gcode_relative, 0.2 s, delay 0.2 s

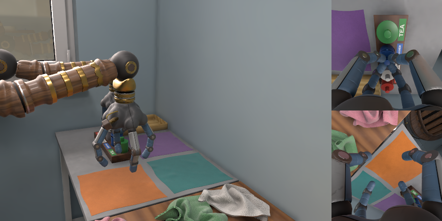R 602 -79 939, 0 0 -100, -14 99 0, 110, tips 0 -65 179, 65 0 178, 0 65 178, -64 0 179. L 641 310 877, 0 0 -100, -60 -80 0, 12, tips 0 18 175, 16 0 175, 0 -14 174, -15 0 175. Base. Camera 447 -871 1341, 32 90 -30, 95 -33 3

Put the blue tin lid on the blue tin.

T1 G91 G1 X0.0 Y0.0 Z0.0 A0.0 B0.0 C0.0 S110.0
T2 G91 G1 X0.4 Y0.2 Z-3.2 A0.0 B0.0 C0.0 S0.0
